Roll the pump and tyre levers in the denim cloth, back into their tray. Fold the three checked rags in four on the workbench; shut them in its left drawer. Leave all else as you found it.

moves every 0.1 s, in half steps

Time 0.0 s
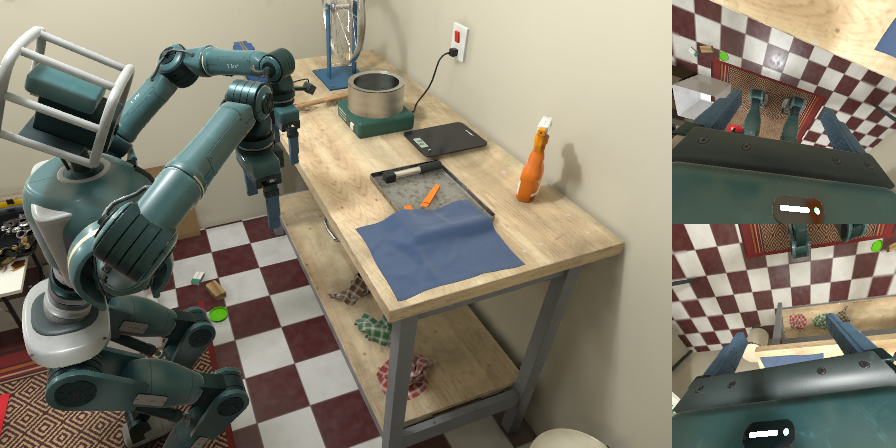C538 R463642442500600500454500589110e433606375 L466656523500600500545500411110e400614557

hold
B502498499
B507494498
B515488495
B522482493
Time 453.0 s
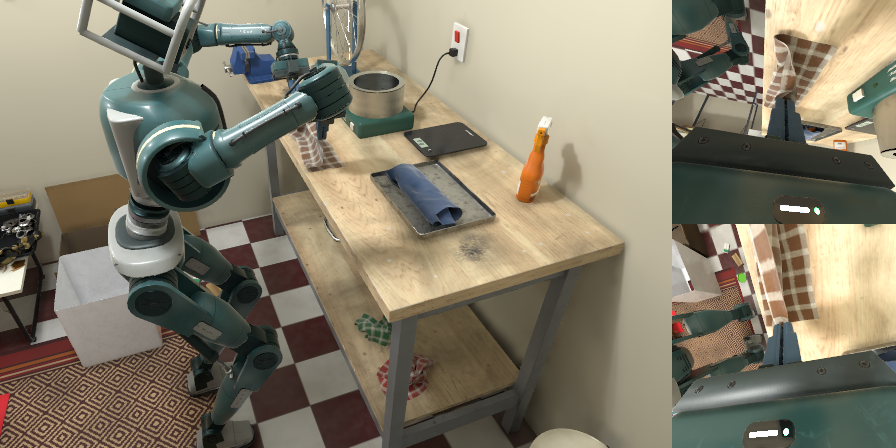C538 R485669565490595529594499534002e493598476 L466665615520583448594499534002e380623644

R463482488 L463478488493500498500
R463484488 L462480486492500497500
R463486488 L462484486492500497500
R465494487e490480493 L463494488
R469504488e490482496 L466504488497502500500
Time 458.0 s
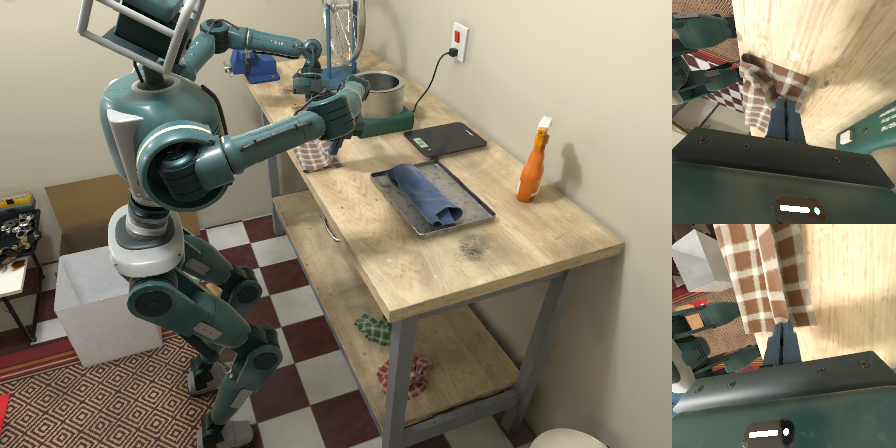C538 R493684568470594515591523533002e495616488 L477682620497588453592521534002e404622641

hold
hold
R503502500 L501502499501500499500
R503504500500500497500 L503504500
R503510500500498494500 L501510501502500496500
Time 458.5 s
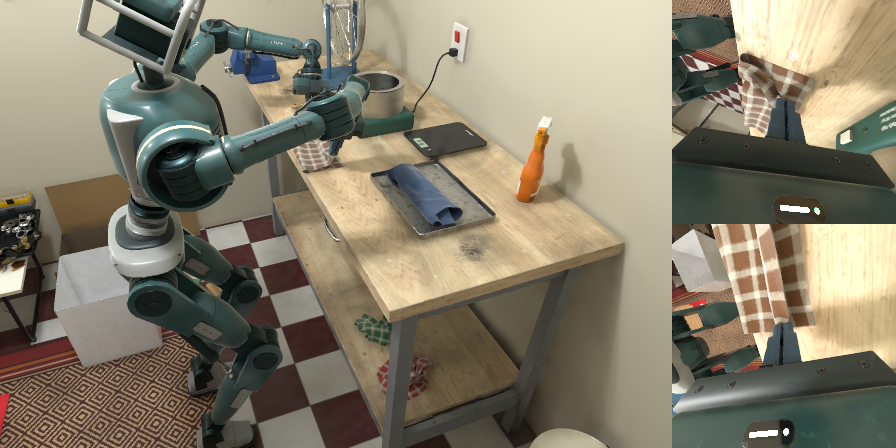C538 R493684568471595515592523533002e495616488 L477683620498588453592520534002e404622641

R504514502503500492500 L503514503504500493500
R506518503504500490500e499490499 L503516503506500492500
R508518503503500489500e497490500 L504518502506500492500
R506518503503500489500 L506518503506500492500
R506520503506500489500 L504518504506500492500
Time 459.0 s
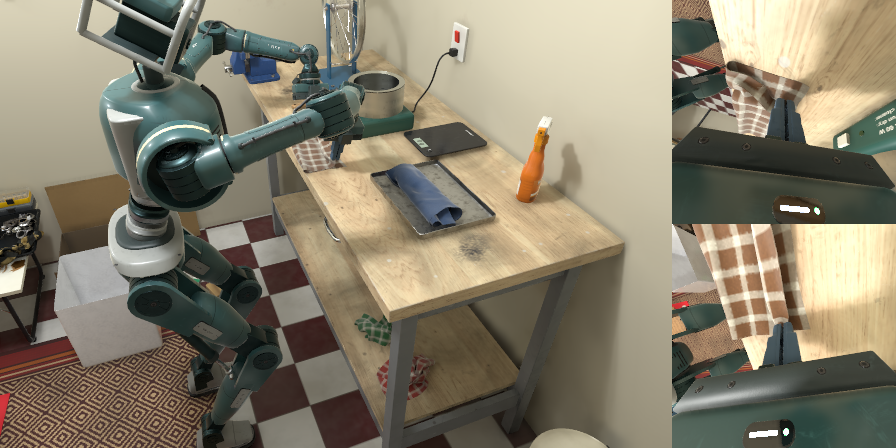C538 R495688569479596518593514534002e495615488 L478687620504590457593512534002e402623642

R507518502504500490500 L503516503504500493500
R507514502503500492500 L503514503504500493500
R504510502502500493500 L504512502
R503506500502500496500 L501508501503500497500
R500506500500500497500 L501502501501500499500
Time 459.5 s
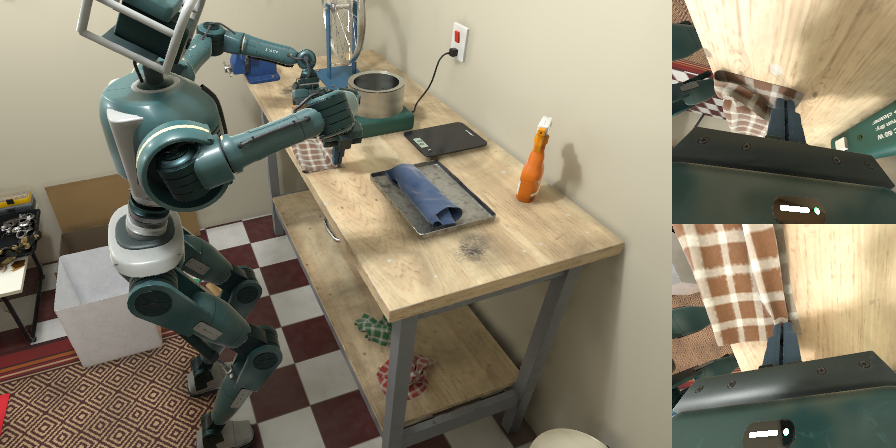C538 R496692569487597521594505534002e495615487 L479691621509591460594505535002e400624643

R500502500
hold
hold
L500504500
L500506500
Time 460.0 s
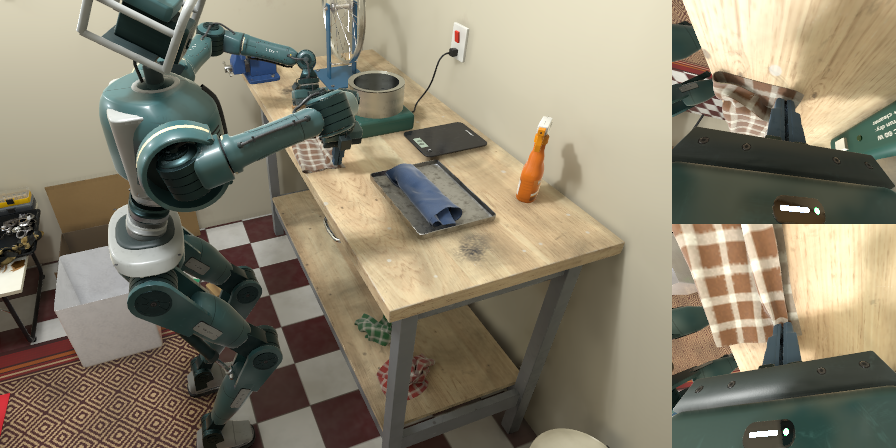C538 R496693569488597521594505534002e495614487 L479691621510591461594505535002e400624643

L500504500
hold
hold
L500502500
L500506500
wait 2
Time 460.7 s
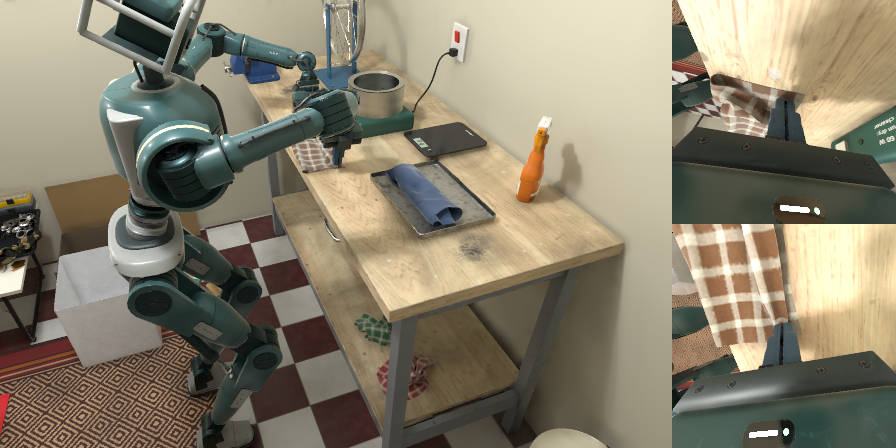C538 R496693569488597521594505534002e495614487 L479692621510591461594505535002e401625643

hold
L500502500
L500504500
L500504500
hold
hold
L500504500
L500506500
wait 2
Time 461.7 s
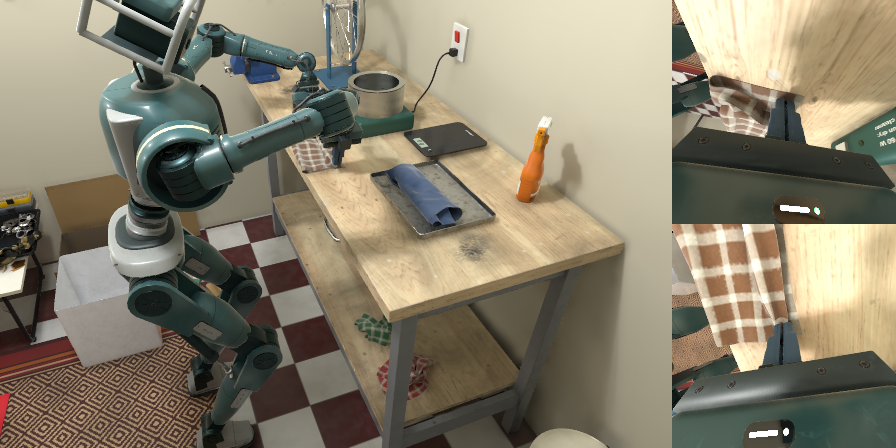C538 R496693569488597521594505534002e495614487 L479693621510591461594505535002e401625643

R501504501
R501506501
hold
hold
hold
R500504500
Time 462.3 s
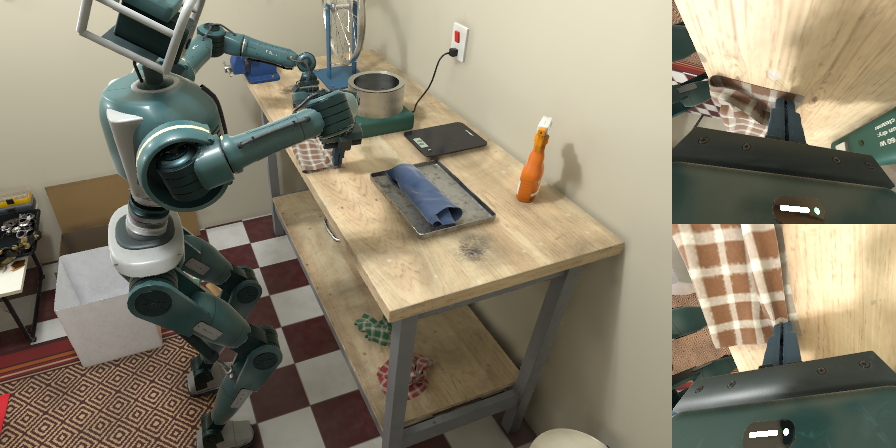C538 R496693569488597521594505534002e495615487 L479693621510591461594505535002e401625643

R500506500
hold
hold
hold
R500504500
R500506500
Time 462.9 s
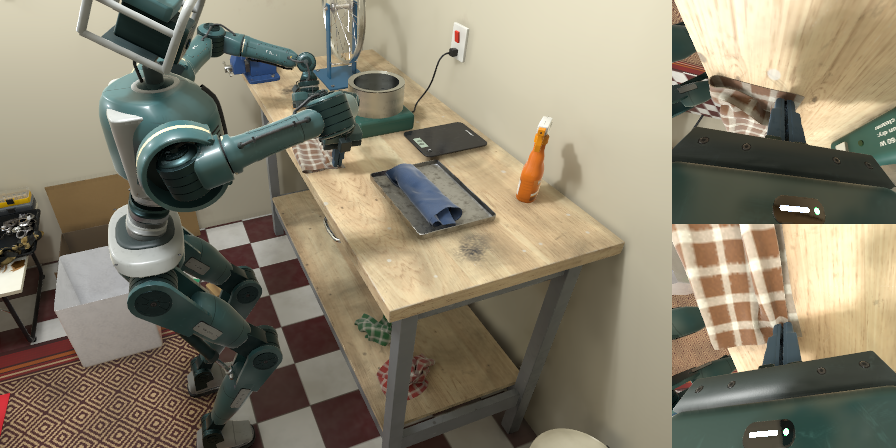C538 R496694569488597521594505534002e495615487 L479693621510591461594505535002e401625643

hold
R501504499
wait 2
R503504500 L501506501
R504504502 L503506503
R508504503 L506506503
R513504505500500497500 L510506504501500499500
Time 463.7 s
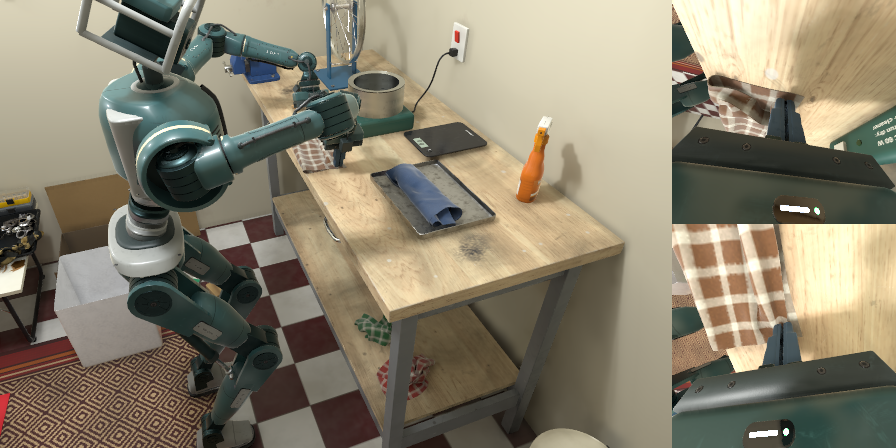C538 R497694570488597521594505534002e495616488 L480693621510591461594505535002e401625642

R513504505 L513506505e509494497
R515504505 L514506506500500497500
R517504506500502497500 L514504506
R517504506 L513504507501500499500
R515504505500500497500 L513504507503500497500
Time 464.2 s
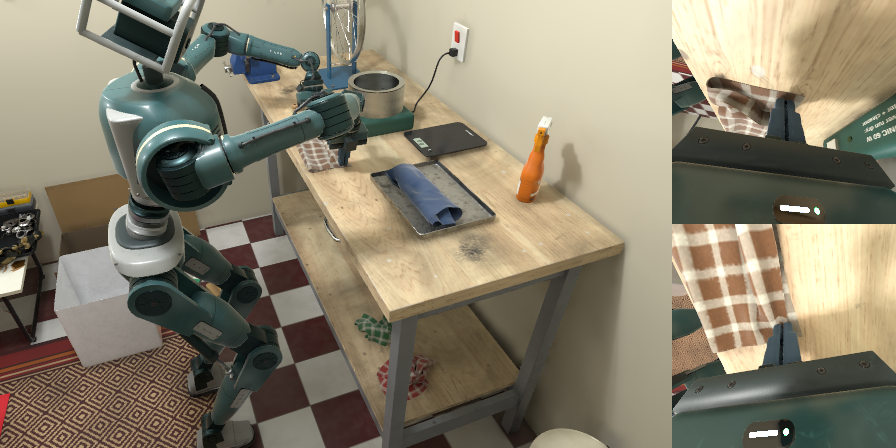C538 R501694571490597522594502534002e495617489 L483693623512591461594502535002e404624642

R514504503 L511504506
R511504503501500499500 L508504503
R507504502
hold
R503504500499500499500 L501504501
hold
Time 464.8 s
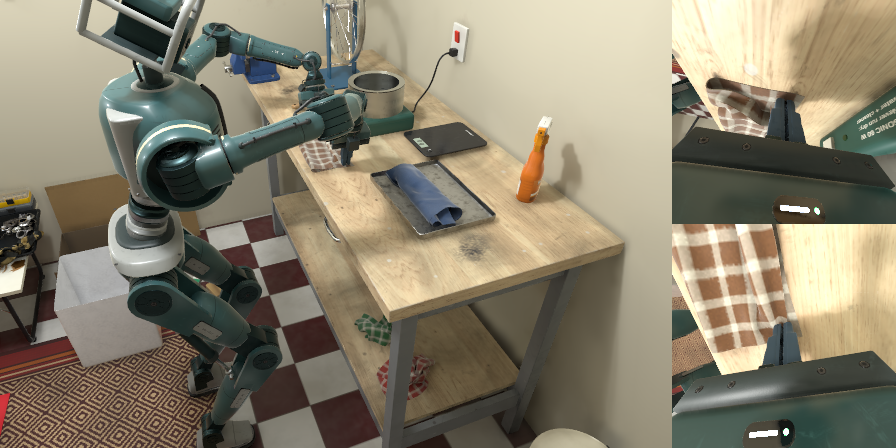C538 R503694572490597522594501534002e495617489 L485693623513592462594501535002e405624642

hold
R501502499 L500500500
R501498499500500497500 L500498500500500497500
R501496499 L500494500
R500494500 L499492501500500497500
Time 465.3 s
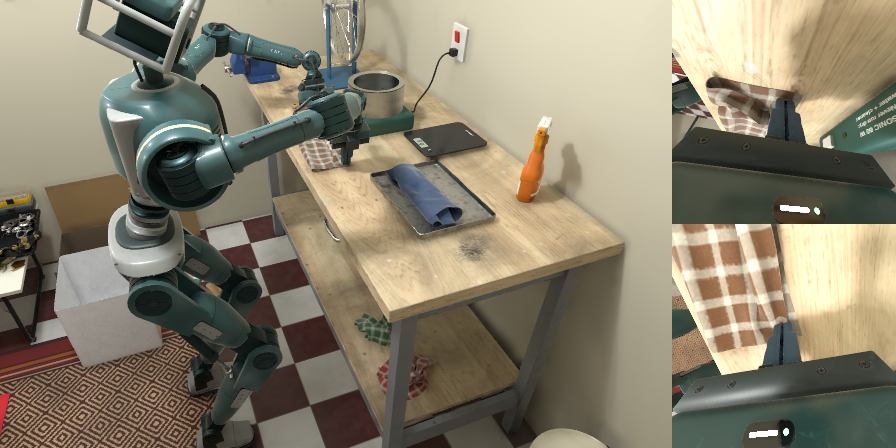C538 R503694572492597522594500534002e495617489 L485692623514591462594500535002e404624642

R500496500501500499500
hold
hold
hold
R501500501500500500534 L501500501500500500528
R503500500
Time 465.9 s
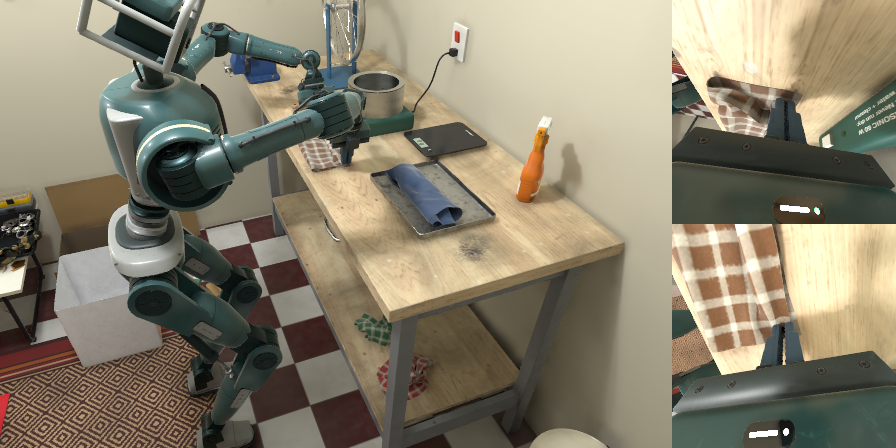C538 R503693572492597523594499534010e495616489 L485692623514591462594500535007e404624642

R504500502 L504500502
R506500503 L506500503
R507500504 L506500503
R508498503 L506500503
R507498502 L506498503
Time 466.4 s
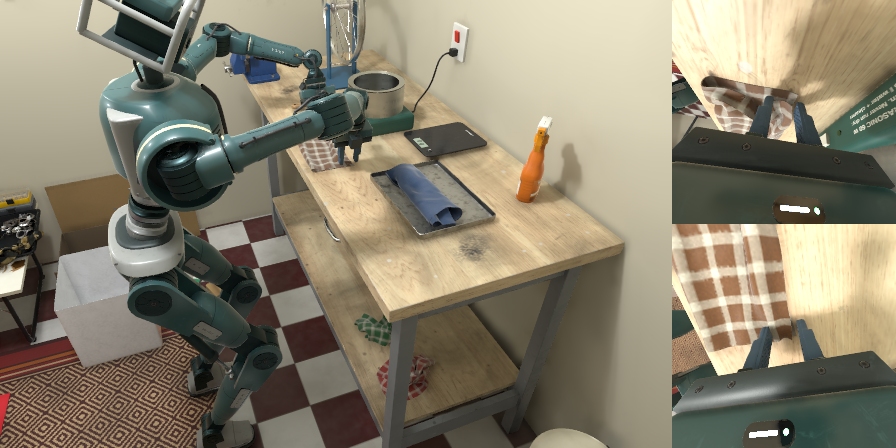C538 R505693572492597523594499534036e495617489 L486692624514591462594500535030e405624642

R507500502 L506498503
R506500503
L501500501
L501500501
hold
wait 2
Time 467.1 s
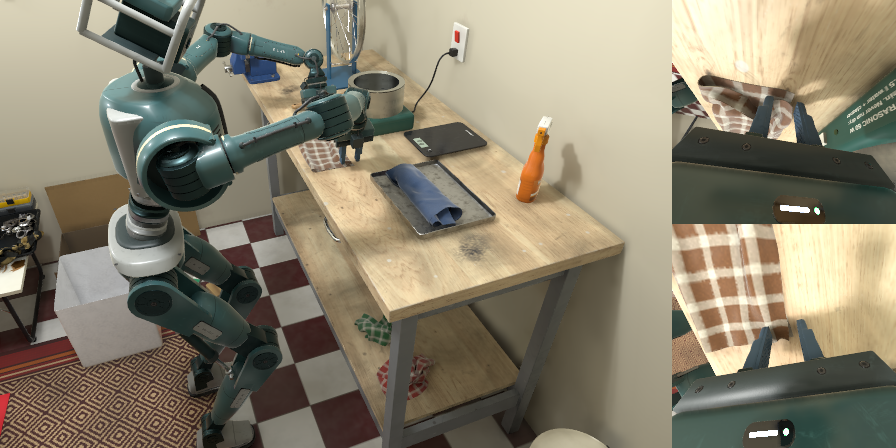C538 R506693573492597523594499534036e494618490 L487691625514591462594500535030e406624641

R501496499 L499496501503500500510
R502490496 L497492503
R502482493 L494484506501500501500
R502476493 L493476507501500501500
R503472489499500501500 L493470504504502502500
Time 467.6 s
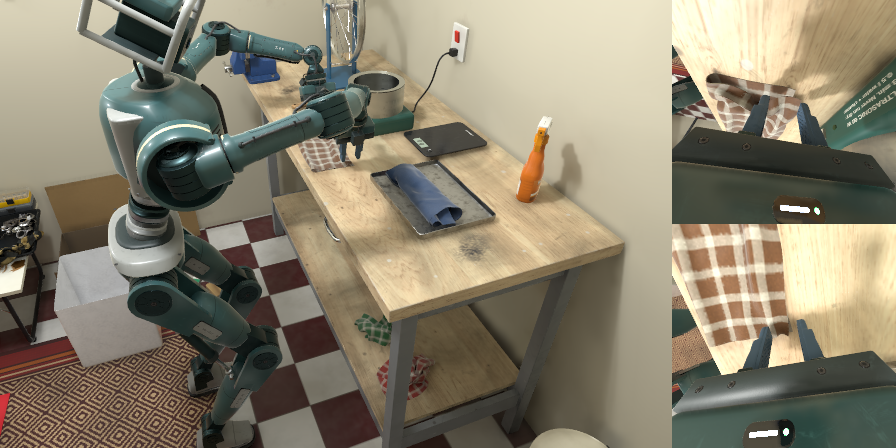C538 R506690572492597523594499534036e495615488 L486689625514592463594500535040e405623641

R502470482 L493470498
R500472477 L496476493504512502500
R501474475 L496480490506522500500
R502476470499502501500 L496484487506528500500
R502478465 L496484484506532500500e516486493
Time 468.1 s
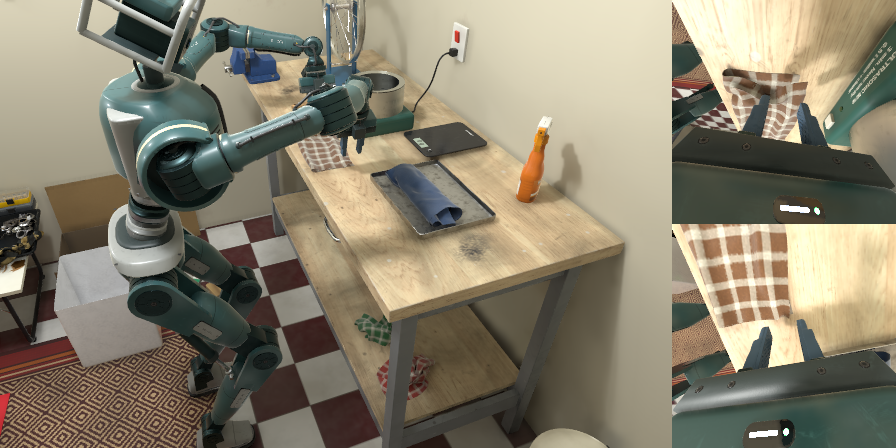C538 R507682565492597522594500534036e496610482 L484682624508594466598499520040e405620641

R499478462499502499500 L498484483507534499500e516486493
R499476462 L496484482508534500500e516488493
R499478462 L496484482506532500500e516490493
R501478460497502500500 L498484480506532500500e517486492
R501478460 L499484479506532500500
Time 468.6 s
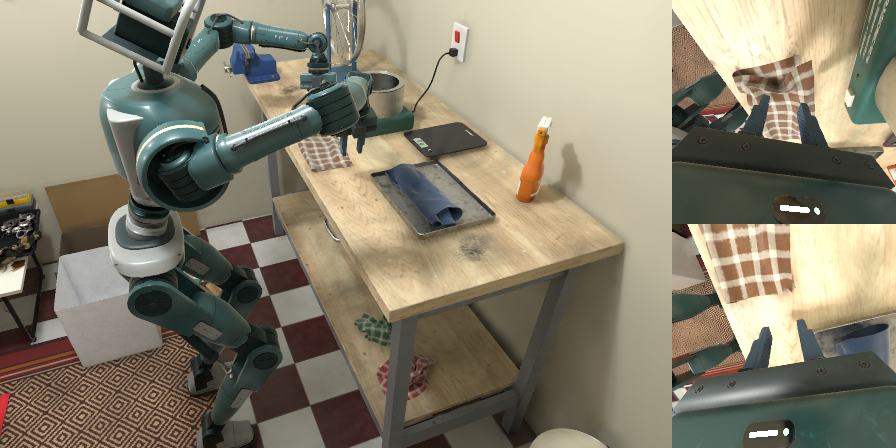C538 R507676554493597521595500532036e496604471 L484677619499596472599498489040e410617639

R499478462e496478467 L498484480507532499500
R499478462499500501500 L498486480507532499500
R499478462 L500488480507532499500
R501480460497502500500 L500490480507532502500
R499482456 L502492476506532500500
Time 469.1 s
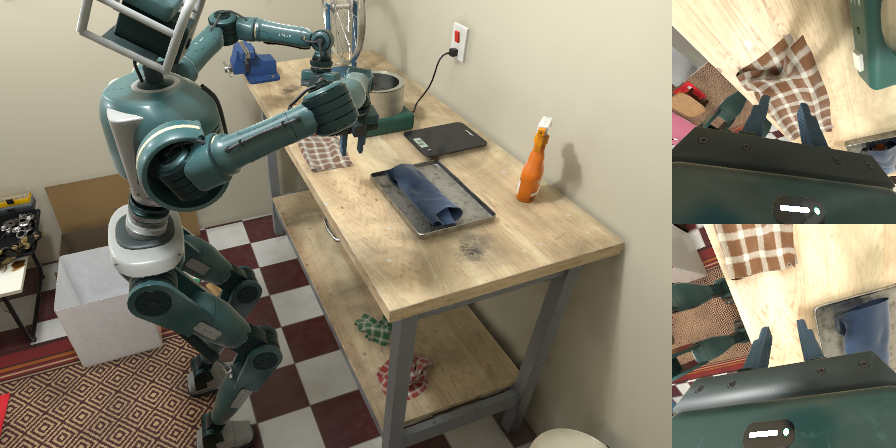C538 R507670545493598520595500532036e495599461 L483674614492597479592499461040e414614637

R497486445496502498500 L504496463509532497500
R496488432496502498500 L507500449510532493500
R494490425494502500500 L511504439511530492500
R493494423493504498500e483488439 L514510439511530492500
R493498423493504498500e480488439 L515514438511530492500e534486478
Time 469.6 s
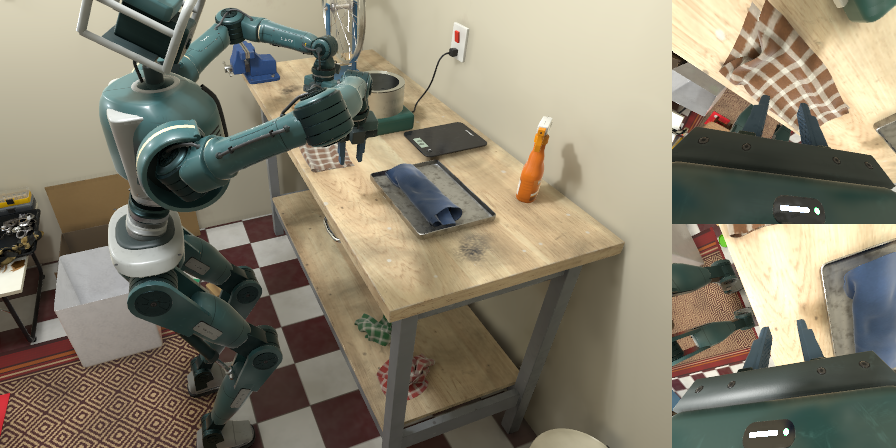C538 R505666525495599516596500529036e492596445 L486674599492599492574500433040e421612633

R493496423493502498500e480494436 L514514437510530490500e534486475
R495496422493502498500e479500437 L514512437510530490500
R495498422493504498500e476504434 L515512438510530493500
R493496421494504500500e473506434 L515512435511530492500
R492496422494502500500 L515514435510528490500
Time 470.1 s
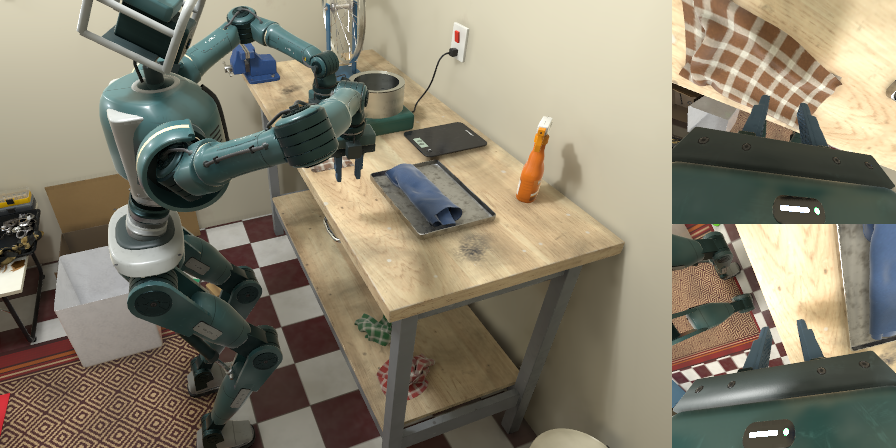C538 R503665504497599511597500526036e485596426 L490678582500600504552504415040e431609625

R493496426493502498500 L514512439509528492500
R494498436493502498500 L512510449509526495500
R495498455 L508508462506518494500
R498498472497502500500 L505506476504510496500
R499500487 L503502489
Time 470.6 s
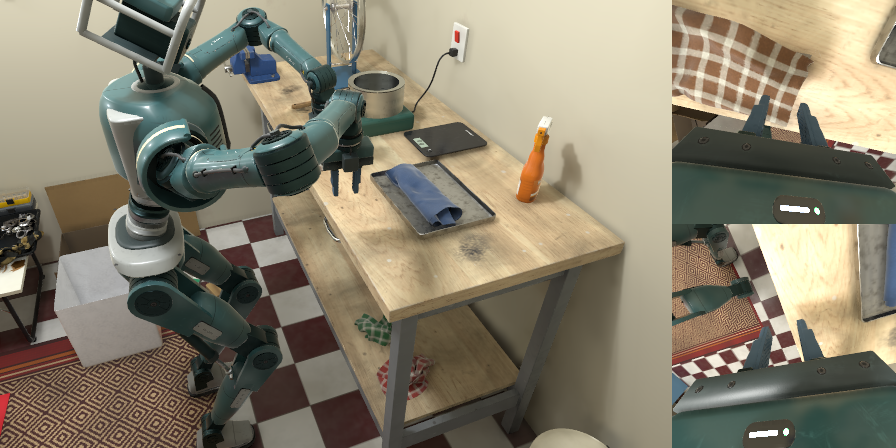C538 R502665489498600507597500524036e479600414 L492680569507599511535508406040e439608618

R500500497 L501500499500502500500
hold
L500500500
hold
L500504500
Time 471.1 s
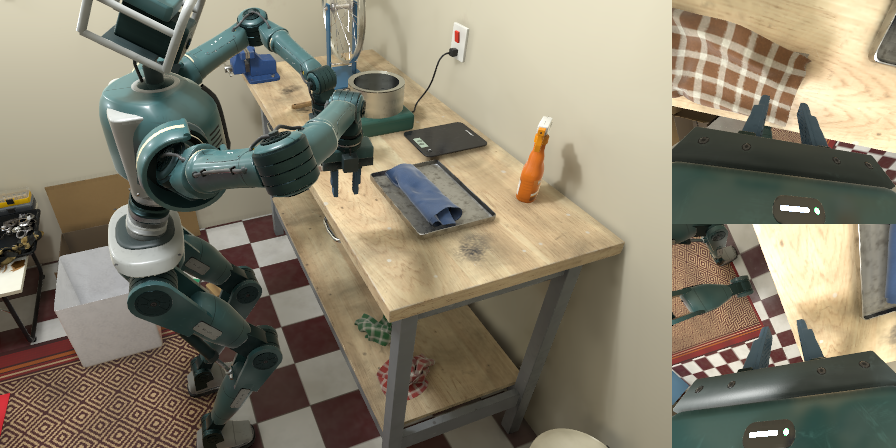C538 R502665488498600507597500524036e479600414 L493680569507599511534508406040e439608617

L501508501
L501514501499498501500
L501520501
L503524500499500501500
L503528500
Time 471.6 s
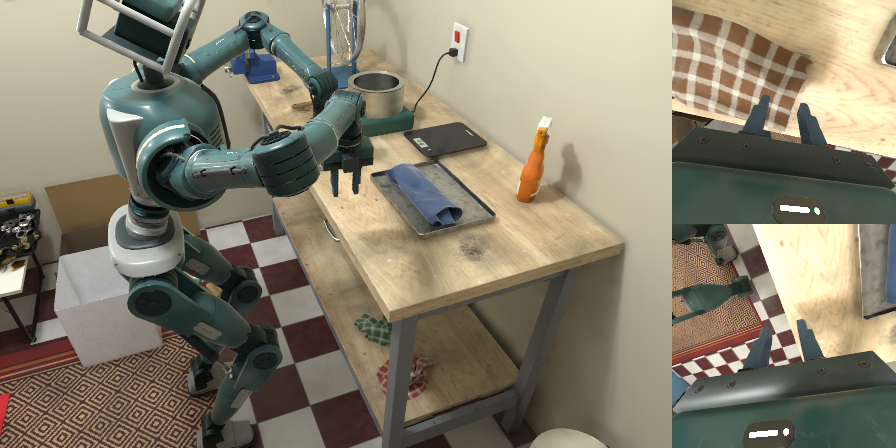C538 R502665488498600507597500524036e479600414 L493685569506599510534507406040e440611617

L501530501497500500500
L501528501496500501500
L501526501
L501522499499500501500
L501516499
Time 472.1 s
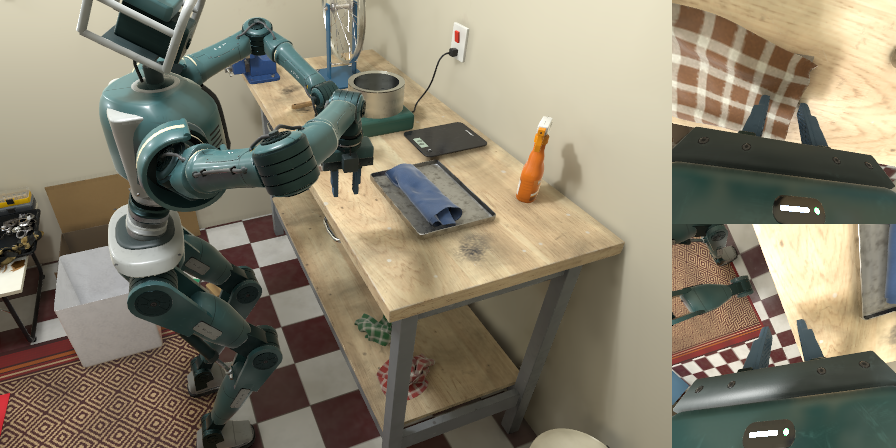C538 R502665488498600507597500524036e479600414 L494692569505600508534505406040e442615618

L500510500
hold
hold
hold
L501502501
L501504501
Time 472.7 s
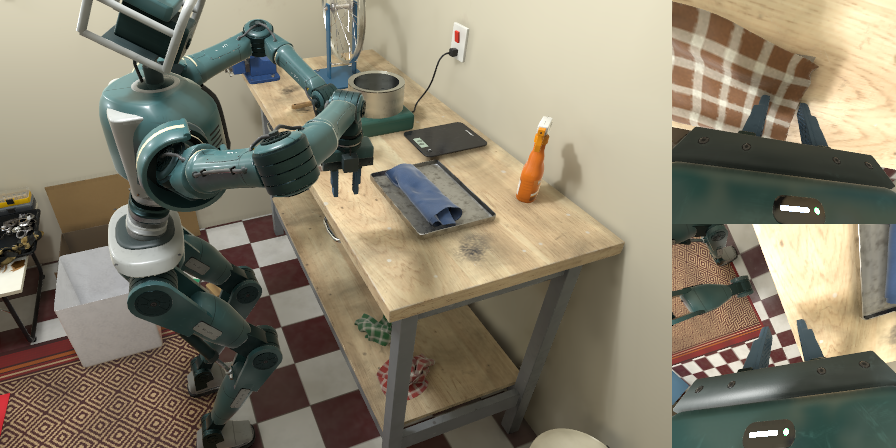C538 R502665488498600507597500524036e479600414 L494694569505600507534505406040e442616618

L500504500
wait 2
L500504500
Le503494494
L500506500
hold
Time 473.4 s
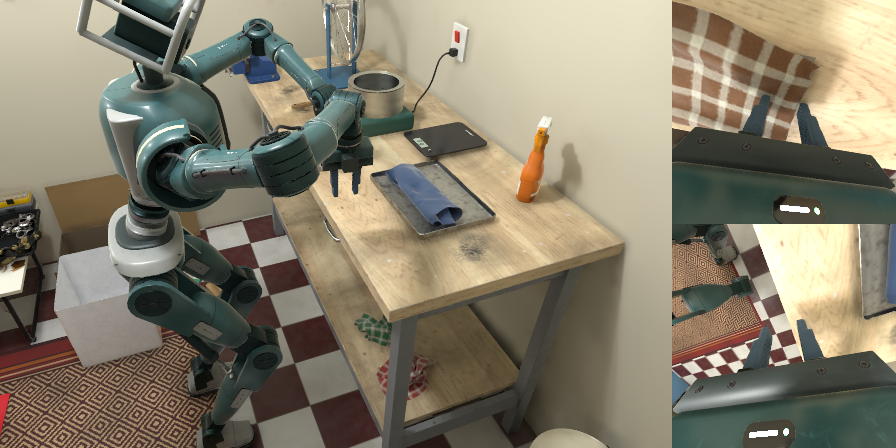C538 R502665488498600507597500524036e479600414 L494694569505600507534505406040e442615617

hold
L500506500501498501495
hold
L499506501501500501495
L498506504500500500495
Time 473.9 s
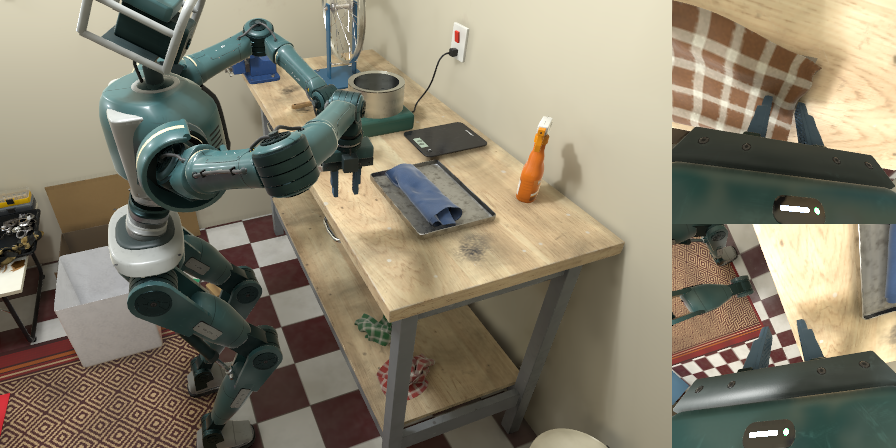C538 R502665488498600507597500524036e479600414 L494694569505600507535505406033e442615617

hold
L498504504501500501495
L499504501
L500504500500500500495
hold
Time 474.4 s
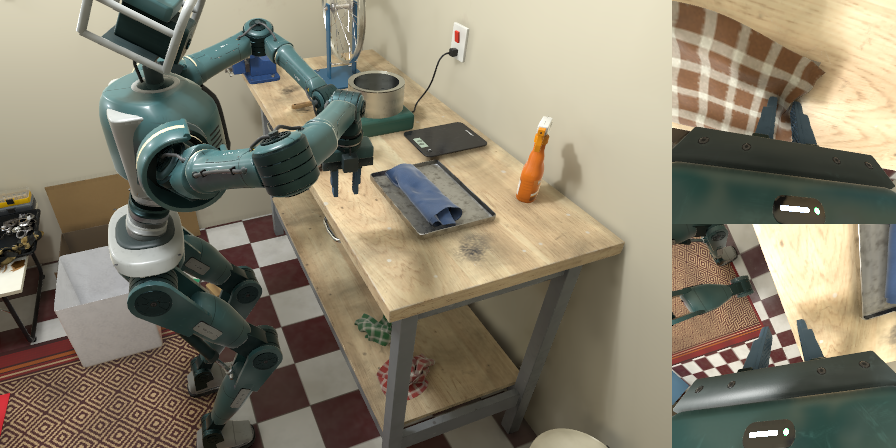C538 R502665488498600507597500524036e479600414 L494694569505600507535505406020e442615617

L500506500500500500495
hold
L499506499500500500495
hold
L500506500499500501497
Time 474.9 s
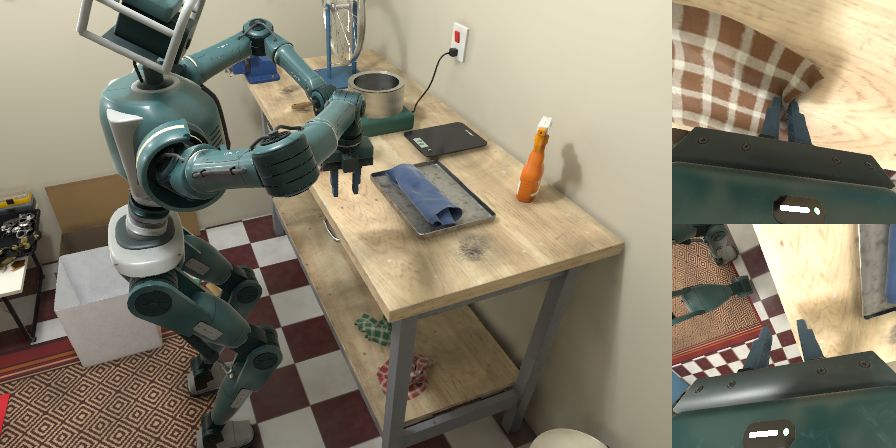C538 R502665488498600507597500524036e479600414 L494694569505600508535505406012e442615617

hold
L500506500500500500497
hold
hold
L499506501
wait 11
L499502501499500501500
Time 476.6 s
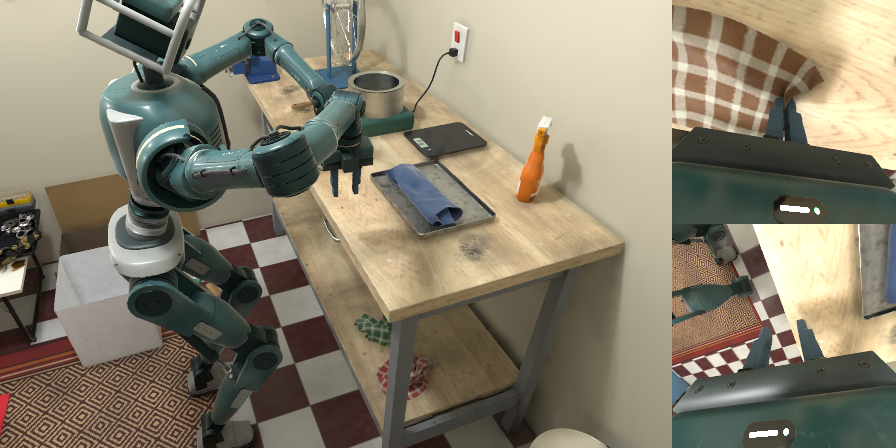C538 R502665488498600507597500524036e479600414 L494694569505600507534505406005e442615617

L497498503497500500500
L497488506494500500500
L498476507490500498500
L498470507490500498500
L497470508489500500500
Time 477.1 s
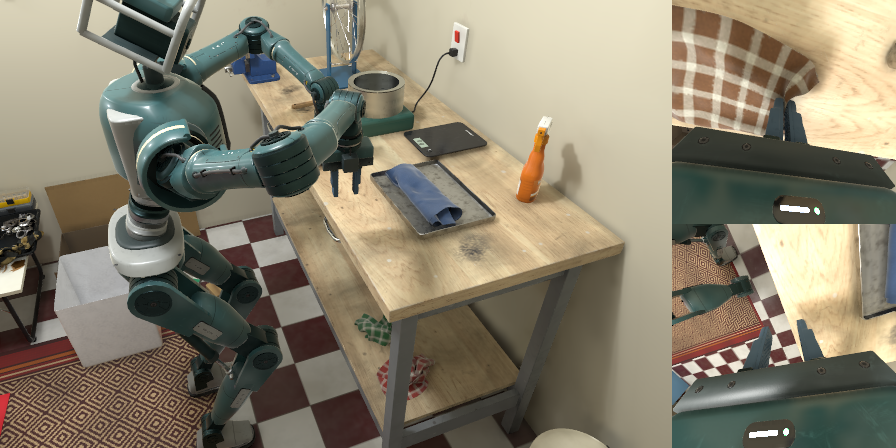C538 R502665488498600507597500524036e479600414 L493689571506600501534499406004e438615621

L496470510487500498500
L495472513486500497500
L494474517483500497500
L493476518480500497500
L494478520482500495500
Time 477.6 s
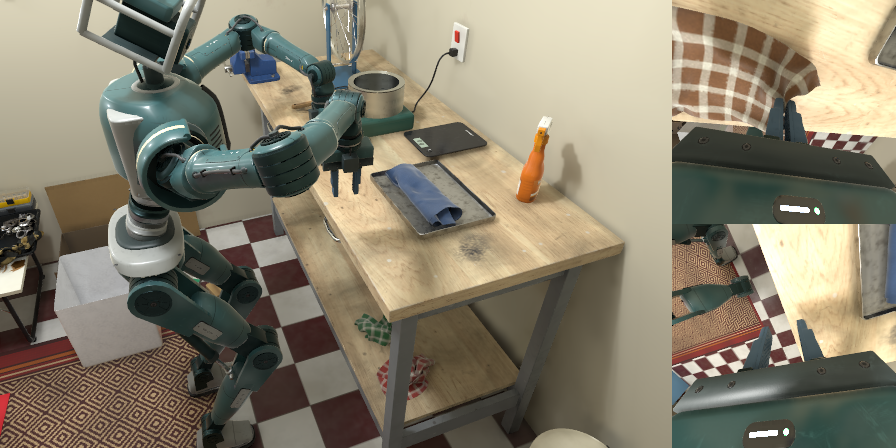C538 R502665488498600507597500524036e479600414 L492682574508599488534486407004e429615629

L494482523482500495500
L491482522480500497500
L491482522480500497500
L492484524480500494500
L492488524480500494500
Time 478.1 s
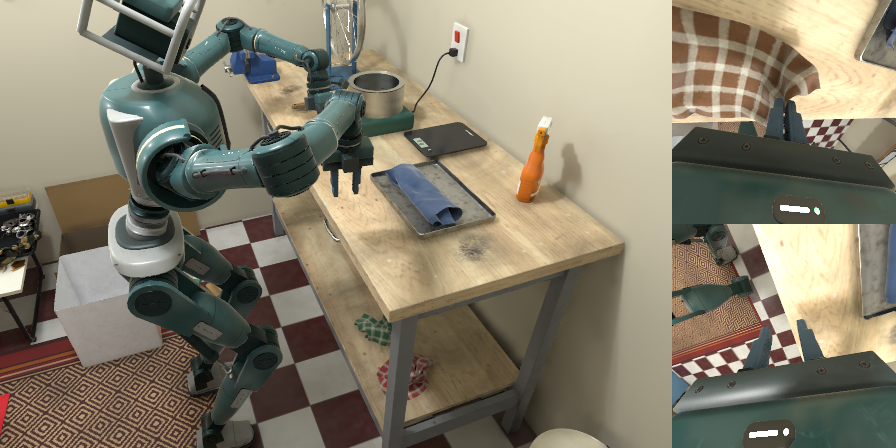C538 R502665488498600507597500524036e479600414 L490677581513594468533465412004e418619636

L491488525480502494500
L490490527479500492500
L490492527478500491500
L490496527479500492500
L492496527479500492500
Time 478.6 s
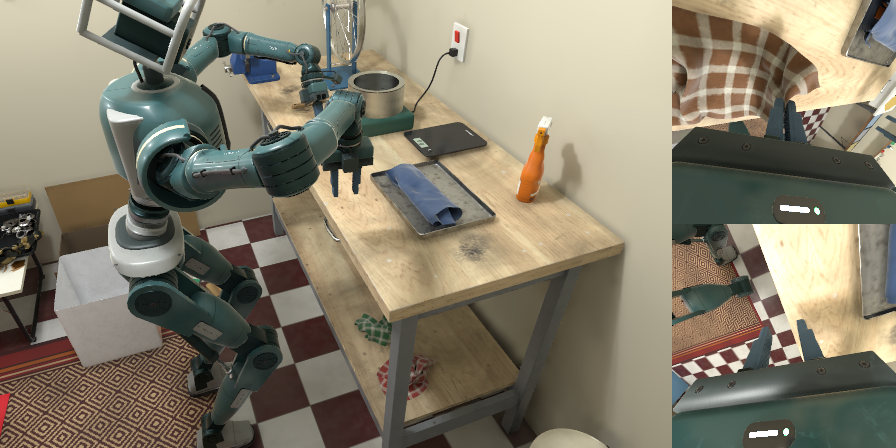C538 R502665488498600507597500524036e479600414 L487674588519584450529446421004e406625641

L490496527478500491500
L490498527479500492500
L491500528479500492500
L491504528480500494500e470510504
L490508527482500493500
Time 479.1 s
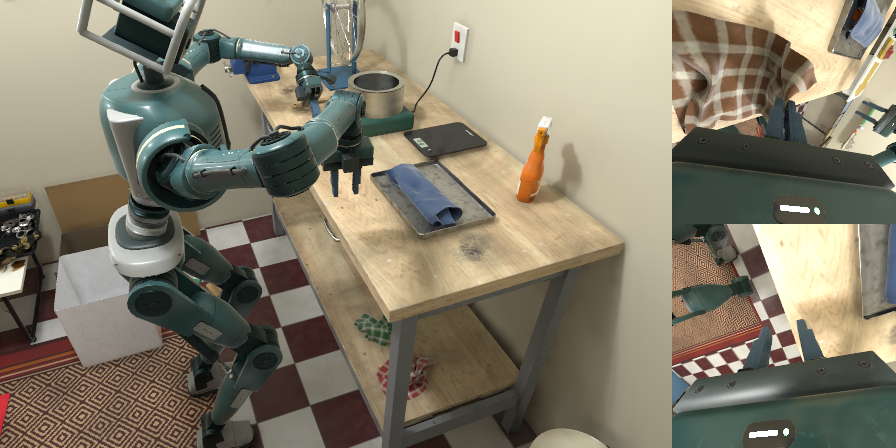C538 R502665488498600507597500524036e479600414 L484674596525571434525429434004e396630644

L490508527483500494505
L491510525483500494500
L491512525483500494500
L491510525483500494500e484538498
Re501506499 L494508520483502494500e487560495
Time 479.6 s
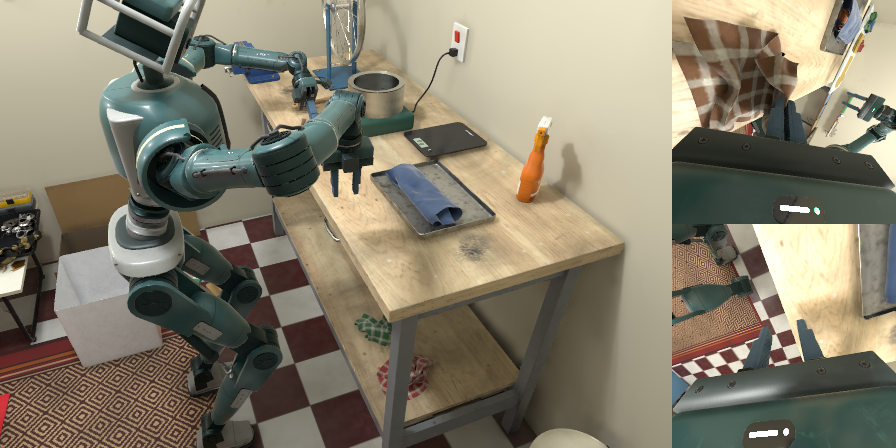C538 R502665488498600507597500524036e479600414 L482676602528559424520419445004e391636644

L492510521487500495500e487568493
L494506517492498497500e487552493
L495504513493498498500e492530494
L498500504496500498500e500514497
L500500500
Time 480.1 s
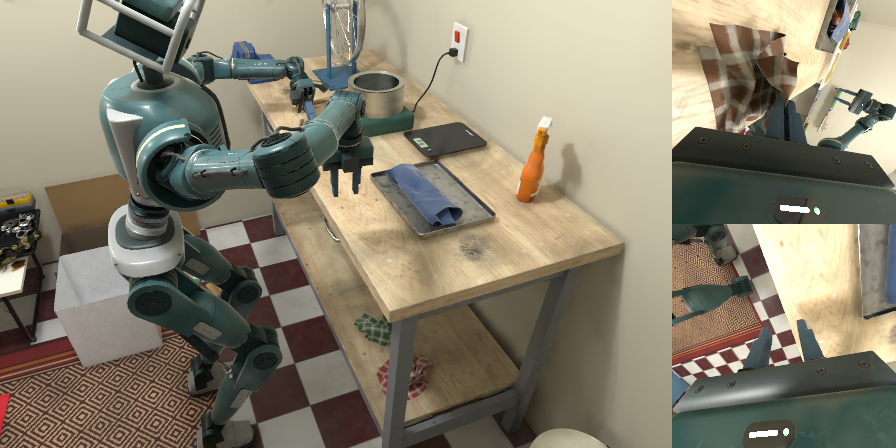C538 R502665488498600507597500524036e479601414 L480678607530550419518413454004e389648643

hold
hold
hold
L500502503
L498506504503500500500
L497510508
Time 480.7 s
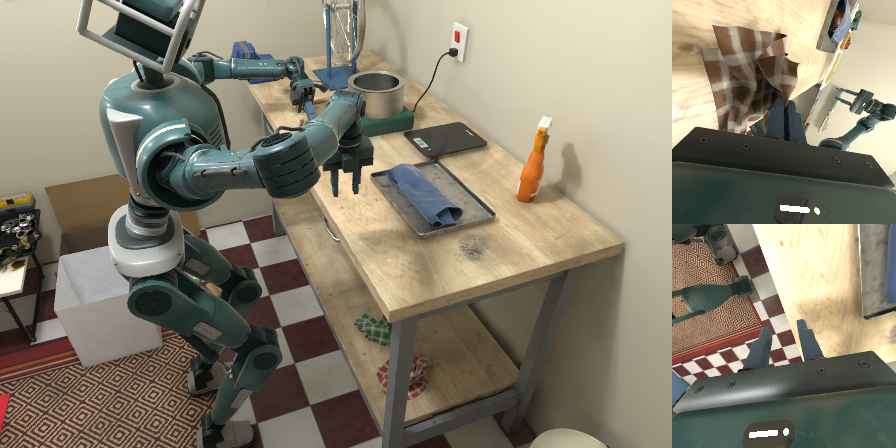C538 R502665488498600507597500524036e479601414 L480679607530550419517414453004e389648643

L495514513504500502500e500514497
L494518517506500503500e502520496
L494520517506500503500e500514497
L495520515507500502500e500512497
L497522514507502502500e502514496
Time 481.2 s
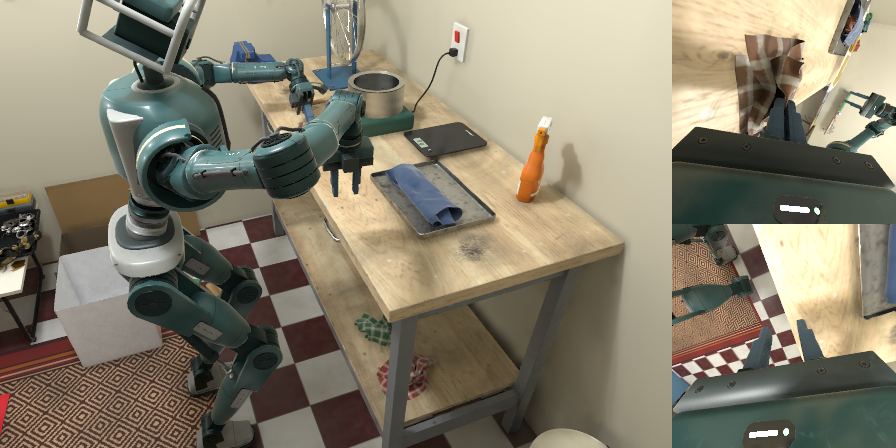C538 R502665488498600507597500524036e479601414 L479683611529555422519416449004e388652642

L497522511506500503500e502514496
L498520510506500503500e502512496
L498518507507500502500e502512496
L498518507
L498512504503500500500
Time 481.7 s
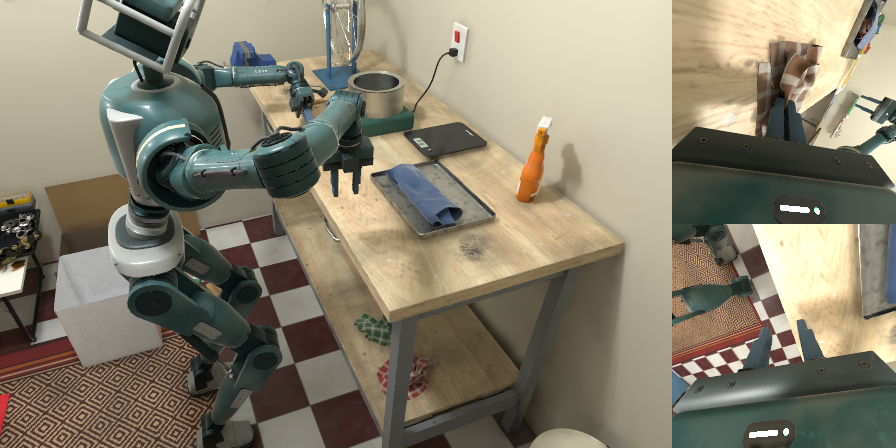C538 R502665488498600507597500524036e479601414 L478689614528559425520420444004e389655641

L500508503
L500504500501500501500
hold
hold
hold
L500500500500500500514
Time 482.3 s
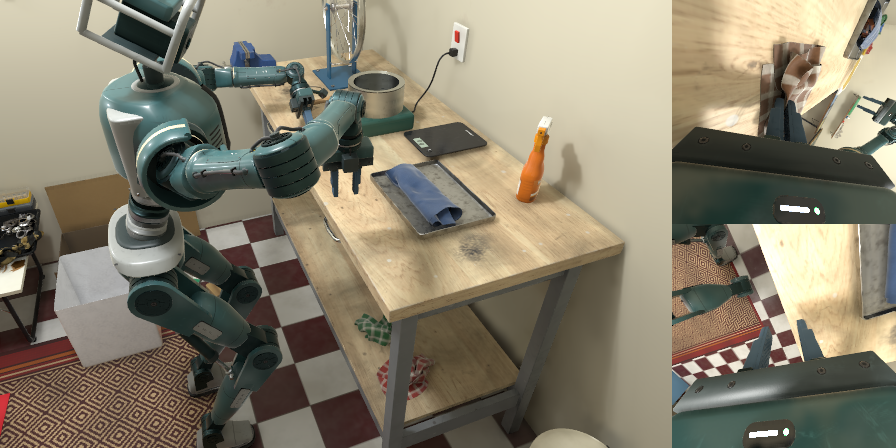C538 R502665488498600507597500524036e479601414 L478690614528560425521420443004e389655641

L500498500
hold
hold
hold
hold
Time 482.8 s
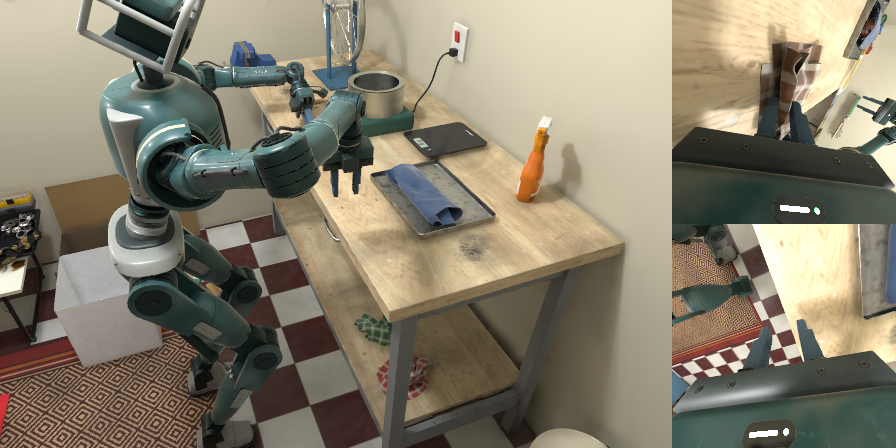C538 R502665488498600507597500524036e479601414 L478690614528560425521420443018e389655641

hold
L500498500
hold
L500496500
hold
hold
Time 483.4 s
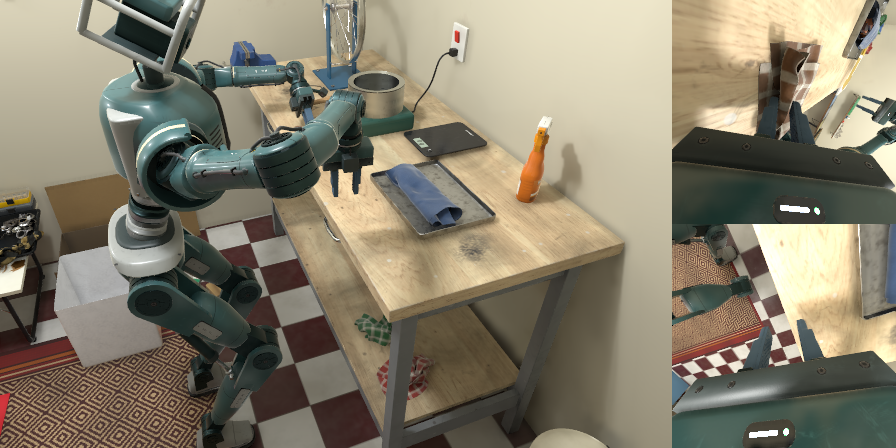C538 R502665488498600507597500524036e479601414 L478689614528560425521420443018e389655641

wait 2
L500500503
L498500507
L496498510e500510497
L494498514e499516496
L493498518e500518494
